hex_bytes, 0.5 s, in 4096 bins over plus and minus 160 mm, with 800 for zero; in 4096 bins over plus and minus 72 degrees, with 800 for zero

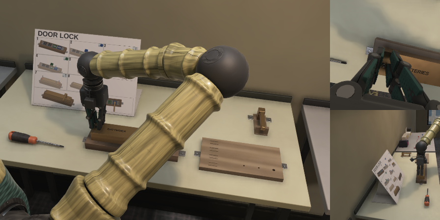R -200 823 973, 0 100 2, 98 0 -21, 16. Base. Camera 910, 3 62 79, 100 -5 0

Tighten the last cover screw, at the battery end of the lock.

7BE7918088187FB1A3DC7800800800
